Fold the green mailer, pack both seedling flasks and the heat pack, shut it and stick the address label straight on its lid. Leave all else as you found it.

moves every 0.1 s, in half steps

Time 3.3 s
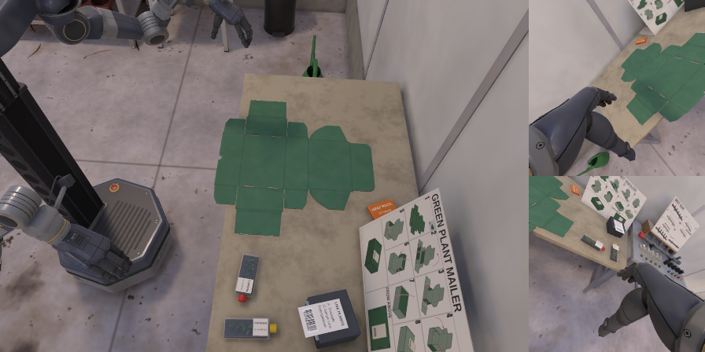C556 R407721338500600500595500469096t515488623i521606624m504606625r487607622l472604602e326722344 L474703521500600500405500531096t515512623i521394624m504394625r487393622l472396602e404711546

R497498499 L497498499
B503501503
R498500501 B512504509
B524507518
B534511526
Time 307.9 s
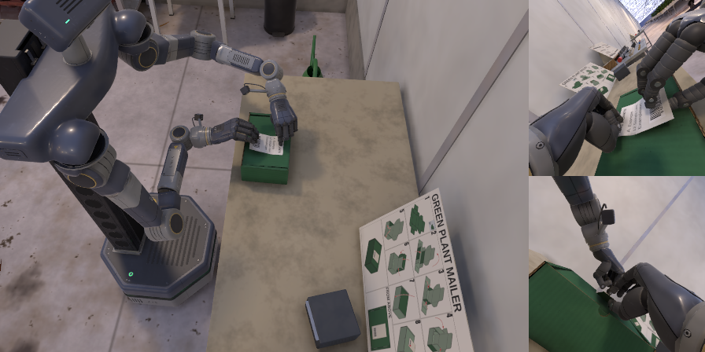C556 R494750457587550495550414511015t516531624i520561625m504561625r487557621l472561610e430757377 L517753454511590457478544587000t521456580i517451624m506457575r490460566l478461559e446726543

Rt499494500l500504499 Li500499500
Rl500503500 Li501505498
Li501507498
Rt499499500 Li501508497
Li501509497
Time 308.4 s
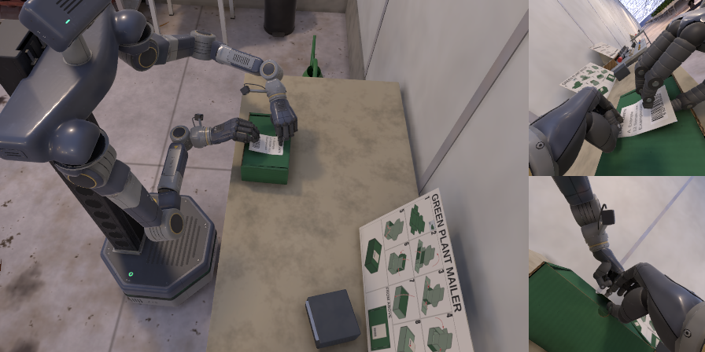C556 R494749457587549495550414511021t516527624i521562625m503562625r487563621l472565609e430757377 L517753454511590457478544587000t521456580i517452624m506457575r490460566l478461559e446726543

Rt498500501 Li501507497
R497500499t499500500r500498500l500498500 Li502508496
R490502500t500507498i500497499m501498499r500495500l500495500 Li502509496
R480502499t501514496i500494498m501497499 Li501508497
R472502502t501514496i500494498m500497499
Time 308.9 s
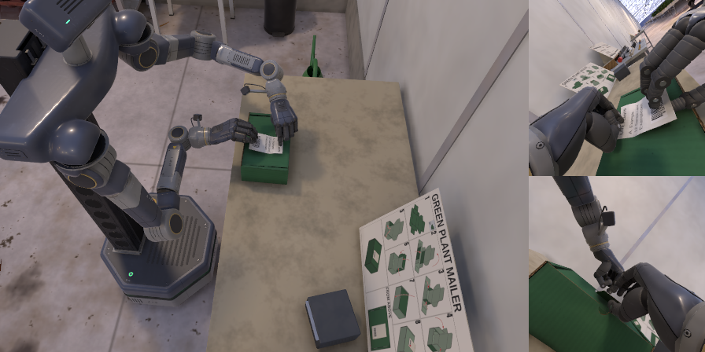C556 R492750457587550495550414511011t516534622i521559624m504561624r487559621l472561609e429757378 L517753454511590457478544587000t521456580i518454624m506457575r490460566l478461559e446726543

R472500502r500505500l500505500 Li501510496
R472502502t499491503i500506502m500504501 Li502510495
R470502501 L500520500i502509495
R465500502 Li502509496
R462502504501502502500t500498501l500499500
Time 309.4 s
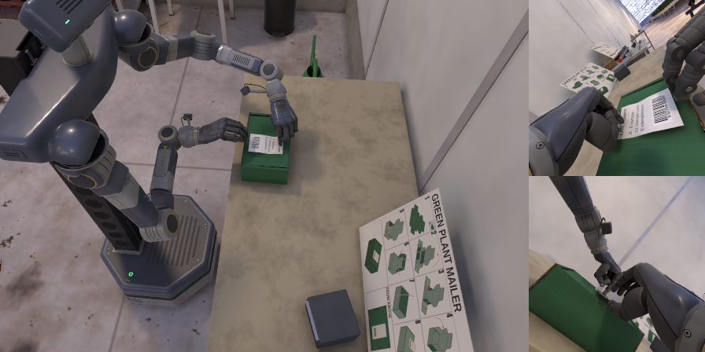C556 R483750457587550496550414511017t515531624i521563625m504563625r487563621l472566609e425759378 L517753454511590457477544587000t521456580i519454624m506457575r490460566l478461559e446726542

R460508505507508514500t500505500i500498500m500499500r500499500l500499500 Li501510495
R459516504514514527500t500500501i500501500m500501500 Li500511495
R463526503516516538500t500504499i500498500m500499500
R473534504514516546500t500498500i500500501 Li499511495
R496540501512510553500i500500501 Li502507496
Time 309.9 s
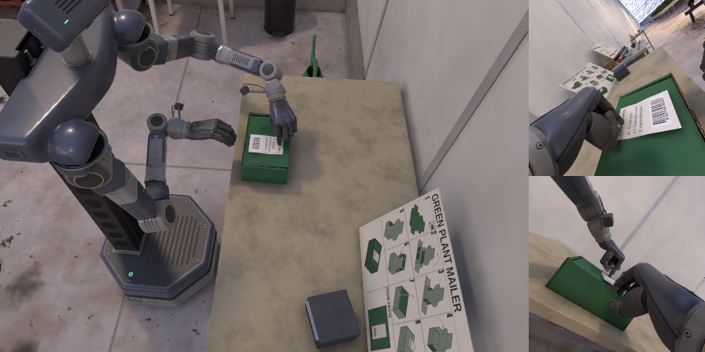C556 R473757459569572493571430495014t515534624i521562626m504563625r487563621l472565609e423760388 L516753453511590457478544587000t521456580i518457623m506457575r490460566l478461559e446726542

R518544498507504553500i500501500e515494511 Li502508496
R529536497505500543500i500500499 Li501507496
R529522497502500528500
R518510498502500513500
L501522504504500499500
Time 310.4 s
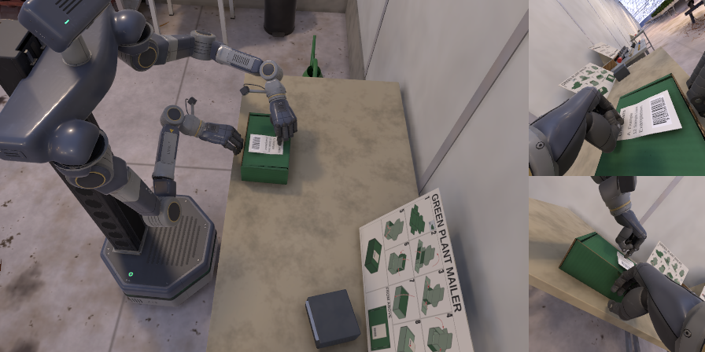C556 R477765458542591496590457491016t515532624i521562625m504562625r487563621l472565609e426759390 L516753453510590457478544587000t521456580i518457622m506457575r490460566l478461559e446726542

R502500499
L502522503i502508496
hold
Li502509496
R503502501
hold
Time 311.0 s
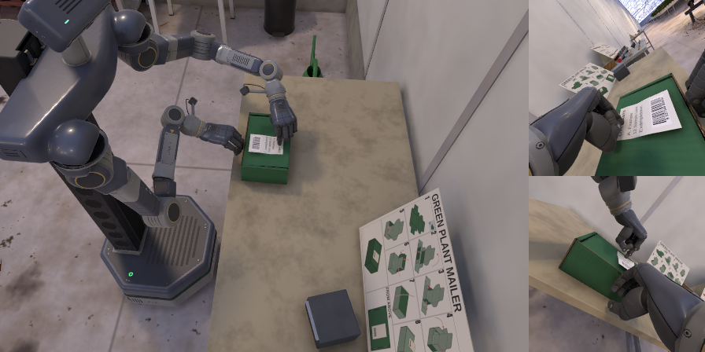C556 R477766458542590496590457491016t515532624i521562625m504562625r487563621l472565609e426759389 L516753453511590457478544587000t521456580i518457623m506457575r490460566l478461559e446726542

hold
R502500499
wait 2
R502502499 L487518506i502508496
L471516508
Rm499501501 L455516504
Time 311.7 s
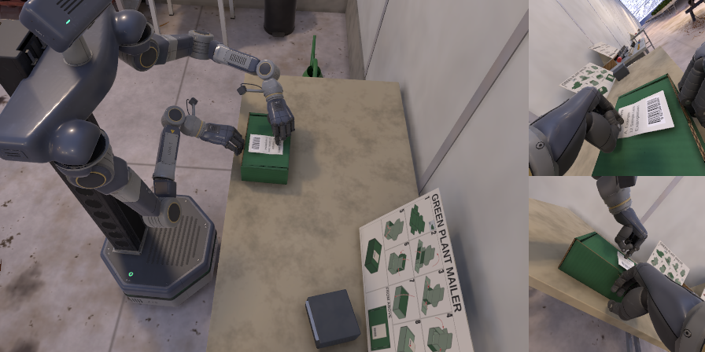C556 R478766458543590496590457491015t515532624i521562625m504561625r487563621l472565609e426759389 L514753454512590458477544587000t521456580i518455623m506457575r490460566l478461559e444726544

Rm499502501 L446516503e465506519
Rm500503501 L443516502e463504520
L443516502e461506517
L442518501e460508513
L443516502e460508513
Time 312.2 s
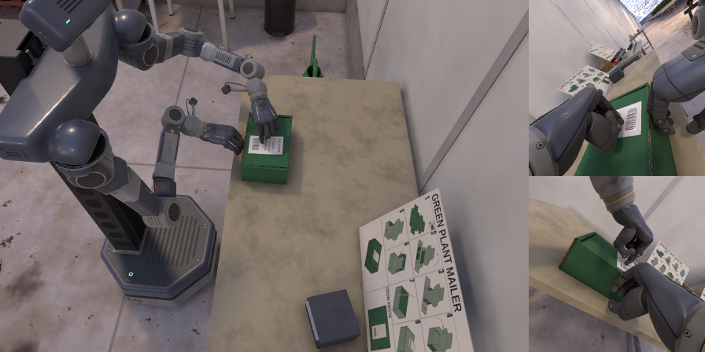C556 R478766458543590496590457491015t515532624i521562625m504561625r487563621l472565609e426759389 L500754456512590458477544587000t521456580i518457623m506457575r490460566l478461559e433727549

Rm500503500 L443516502e460508513
L448516502
Rm500504501 L466514499
L484514499
hold
hold
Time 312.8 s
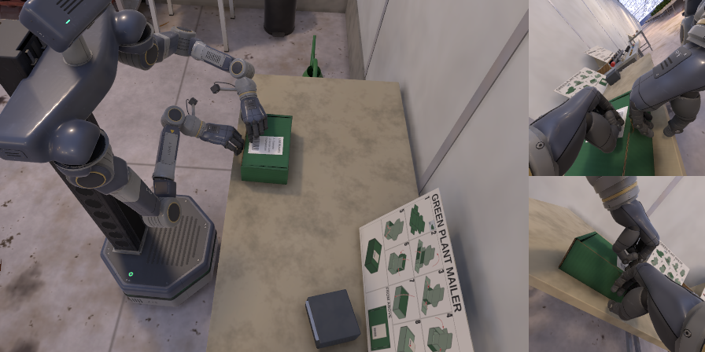C556 R478766458543590496590457491016t515532624i521562625m504562625r487563621l472565609e426759389 L492754456512590458477544587000t521456580i518458622m506457575r490460566l478461559e426728551

L504492495
L519472492
L555472482i499499501e561476487
L585486471i498492504e583480470
L600496466i499493503e590486455
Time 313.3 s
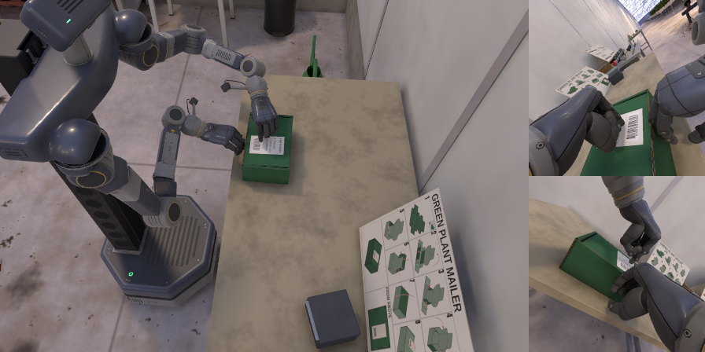C556 R478766458542590496590457490017t515532624i521562625m504565626r487563621l472565609e426759389 L504750453510591459478542588000t521456580i518458623m506457575r490460566l478461559e439724548

Rm499500500 L595502469e579492453
Rm500499500 L559520479i500498501e544506465
L514534493e506518484
L474524501
Rm500499499 L447516504i499498501
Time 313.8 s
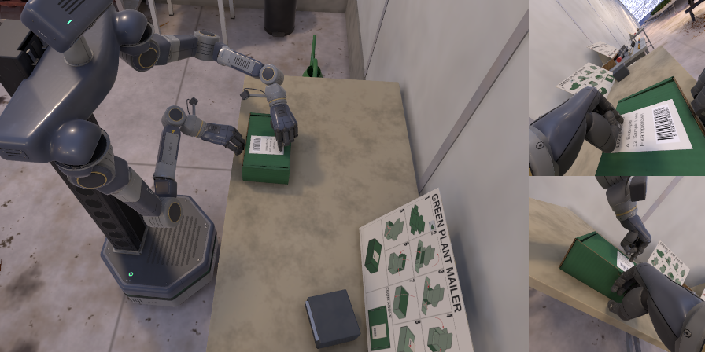C556 R478766458542590496590457491017t515531624i521562625m504564626r487563621l472565609e426759389 L515754449511590458478543587000t521456580i517451625m506457575r490460566l478461559e447725542

L435514501
L434512499e457508522
L435512501i501504499e460504523
L433512502i501508498e459504521
L432510503i501509497
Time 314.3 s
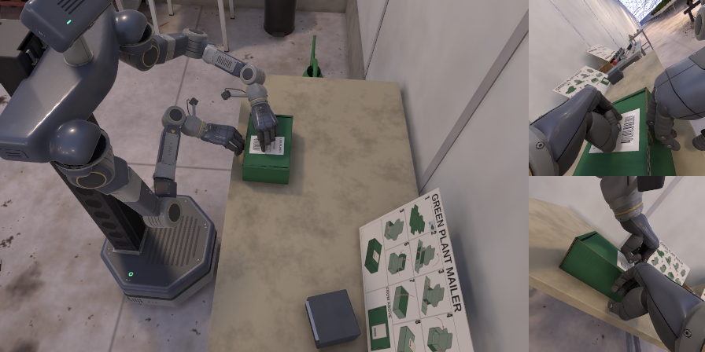C556 R478766458542591496590458491016t515531624i521562625m504563625r487563621l472565609e426759389 L500754450512590458477544587000t521456580i516445626m506457575r490460566l478461559e436727548

L437506504i502510497
L468488507i502510497
L509468513i502510497
L555470523i500503499e537478497
L589488531i499498501e552484484
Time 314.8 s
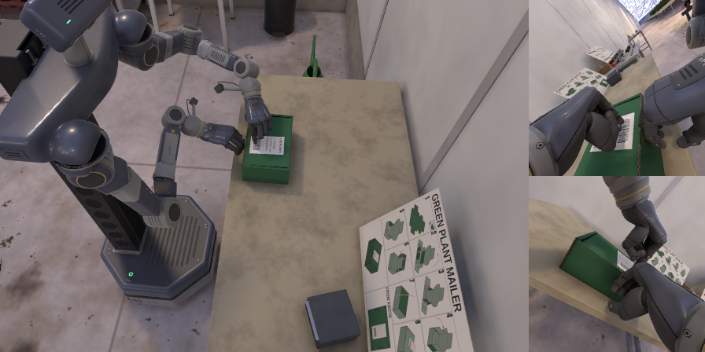C556 R478766458542591496590457491016t515531624i521562625m504563625r487563621l472565609e426759389 L498750453511591459478542588000t521456580i518455623m506457575r490460566l478461559e434725550

L604498536e558490475
L599502532e556492472
L561520519i500498501e533502477
L516534506
L475526502
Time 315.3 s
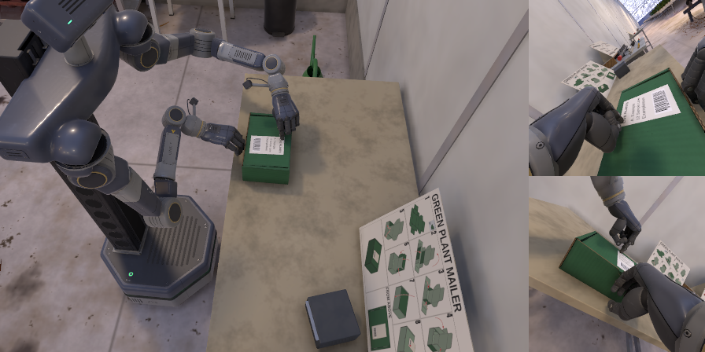C556 R478766458542591496590458491016t515531624i521562625m504562625r487563621l472565609e426759389 L518753460510591459478543588000t521456580i517453624m506457575r490460566l478461559e444725544

L449514503
L437514500i500503499
L434512499i500504499e450510519
L433512502e450506519
L433512502i501506498e451508517
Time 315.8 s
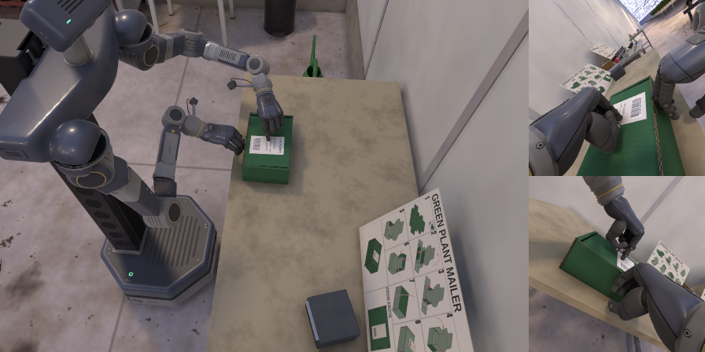C556 R478766458542591496590457491016t515531624i521562625m504562625r487563621l472565609e426759389 L504754461512590458478543587000t521456580i516445626m506457575r490460566l478461559e432728549

L432510500i501507498e450508515
L437510500i501509498
L458510499i501509497
Li502510497
Li501509497
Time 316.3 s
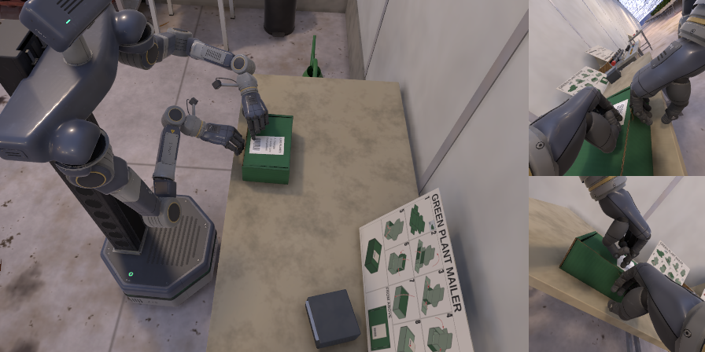C556 R478766458542590496590457491016t515531624i521562625m504562625r487563621l472565609e426759389 L493754462512590458478544587000t521456580i516447626m506457575r490460566l478461559e423730551

Li502510497
R497494499498498501500t500495500i500505500m500505500r500505500l500505500 L492504498i502512496
R487468499500496507500t500490500i500510500m500510500r500510500l501510500 L492480498
R481436496501492512500t500496500i500504500m500504500r500504500l500504500 L498452504i502512496
R487410487500490517500t500491500i500509500m500509500r500509500l500509500 L515434529i501503499e514462517
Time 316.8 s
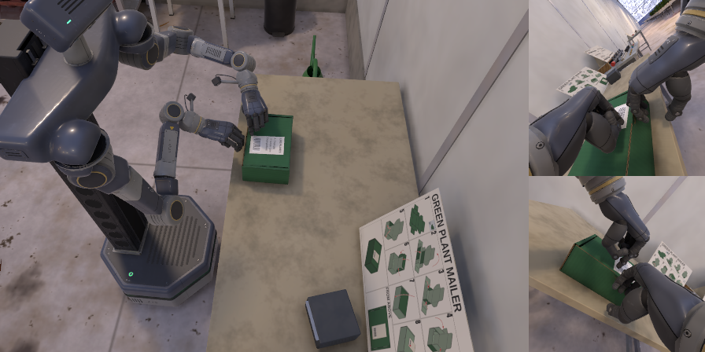C556 R476759458538592497592462494030t515524624i521569625m504570625r487570621l473572610e429758391 L493750462511590459478543588000t521456580i518458623m506457575r490460566l478461559e424727553

R499400477500488522500t500485500i500515500m500515500r501513501l500515500 L528434556i500498501e512460518
R506418469500486517500t500481500i500519500m500517500r501515501l501516499 L532446558i499496501e511470512
R508442466499488513500m500513500r500513500 L526460545i499497501e510478508
R508450466500490510500m500506500 L521466539e509482506
R508452466501490509500e499498523 L520468540e509482506
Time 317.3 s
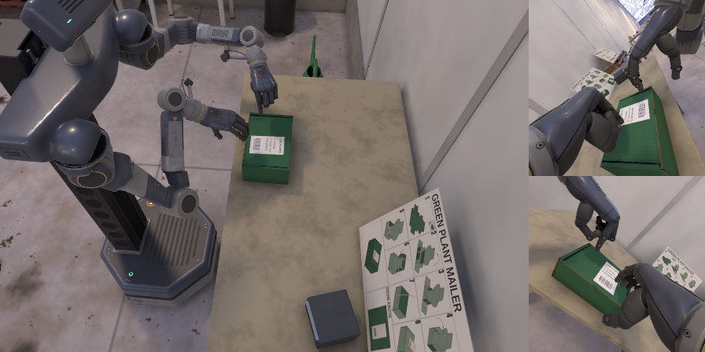C556 R477739451524597501597476504069t515505624i521589625m504589625r488588622l473589609e439751394 L501736476511590459478543588000t521456580i518455624m506457575r490460566l478461559e427719556

R509454467500492507500e464514551 L518474541e508484504
R507460471498492508500r500501500e448514569 L514478541i500498501e505486504
R507462471498492508500e449504581 L512480538e505486504
R507464468497494507500e452492586 L512480538e505486504
R509468470499494506500e460482583 L515478543e508484504
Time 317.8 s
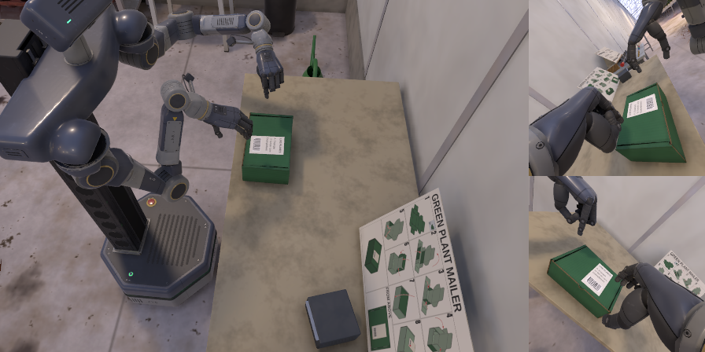C556 R479728443516599502598484512070t515504624i521589625m504589625r487590622l473589609e428752413 L505730487511590459478543588000t521456580i518453624m506457575r490460566l478461559e428715557

R504482481501496504500e476486550 L523470566e511476505
L527464578e513470505
L516474552
hold
hold
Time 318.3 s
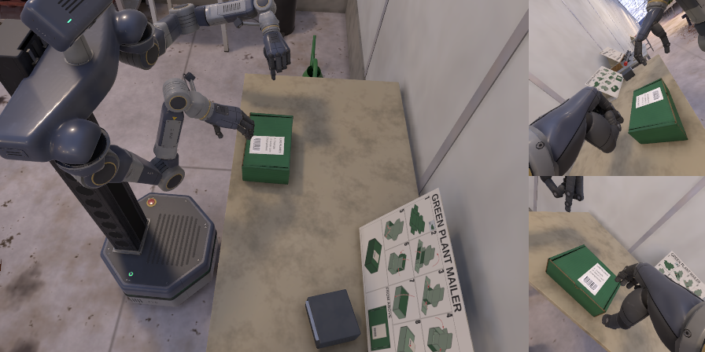C556 R479726441514599502598486514070t515504624i521589625m504589625r487590622l473589609e425750419 L511724502511590459478543588000t521456580i518453624m506457575r490460566l478461559e430710558

hold
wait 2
R496498498 L497500499
hold
L499500498
hold
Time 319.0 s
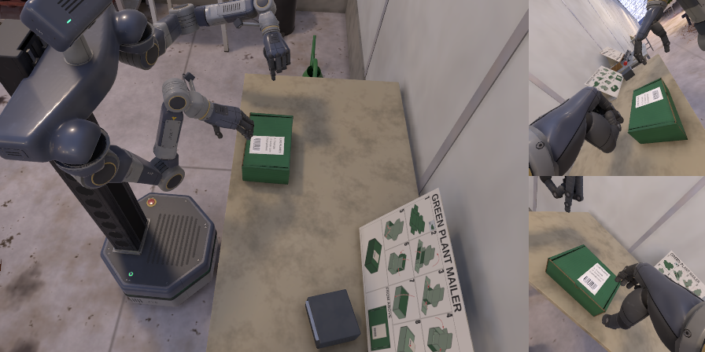C556 R479726441514599502598486514070t515504624i521589625m504589625r487590622l473589609e425750419 L510724501511591459478542588000t521456580i518453624m506457575r490460566l478461559e430710558

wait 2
Lt500500503i499496501m500500501
Lt499503520i498480504m500499513r500501506l500501502
Lt497521539i500464504m498484535r499498528l500502517
Lt495545538i503457500m498453546r497469551l498487541
Lt496548521i504464496m498442533r497441546l494453544
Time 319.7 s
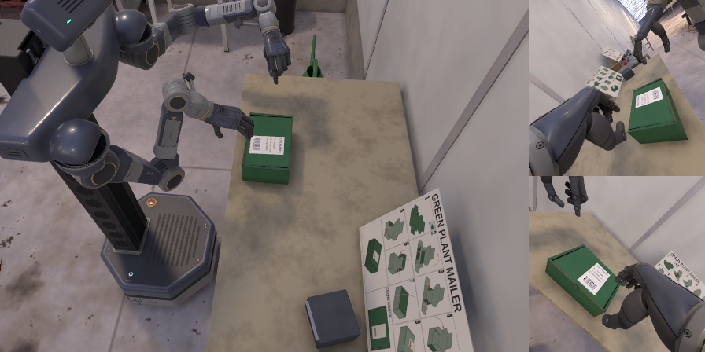C556 R479726441514599502598486514070t515504624i521589625m504589625r487590622l473589609e425750419 L511725501511591459478542588034t518477620i517417629m504439613r489455599l478463582e430710558

Lt498533504i504477495m500456512r499444523l492435522
Lt499516497i502489497r500465503l497455502
Lm500493499r500485498l500479493
Ll501493496
Lm500499500l500495497
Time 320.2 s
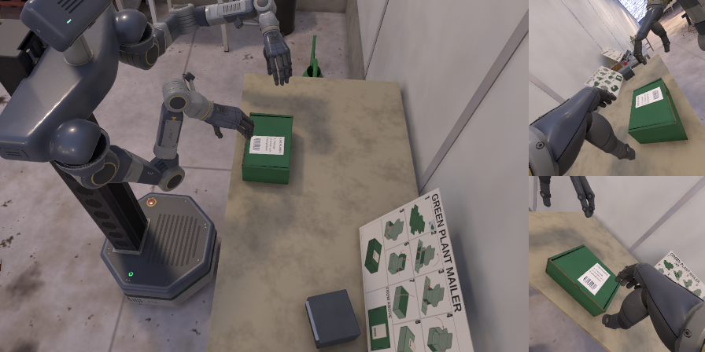C556 R479726441514599502598486514070t515504624i521589625m504589625r487590622l473589609e425750419 L511725501511591459478542588096t515512623i521394624m504394625r487394622l473400605e430710558

Lt500501500
hold
hold
hold
hold
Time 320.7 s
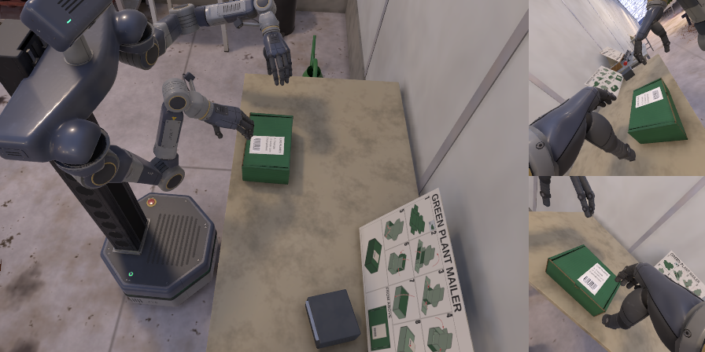C556 R479726441514599502598486514070t515504624i521589625m504589625r487590622l473589609e425750419 L511725501511591459478542588096t515513623i521394624m504394625r487394622l473398604e430710558

hold
hold
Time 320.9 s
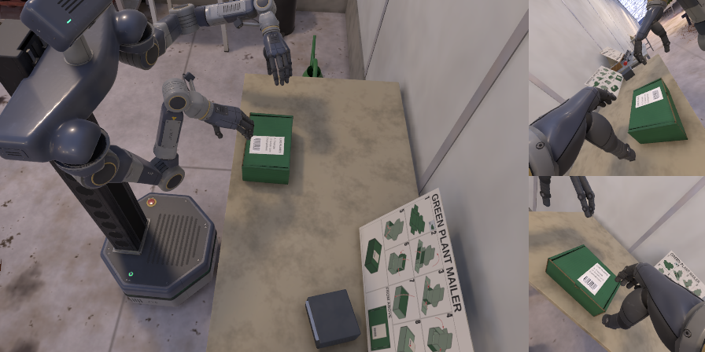C556 R479726441514599502598486514070t515504624i521589625m504589625r487590622l473589609e425750419 L511725501511591459478542588096t515513623i521394624m504394625r487394622l473398604e430710558

hold
hold
hold
hold
hold
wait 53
done
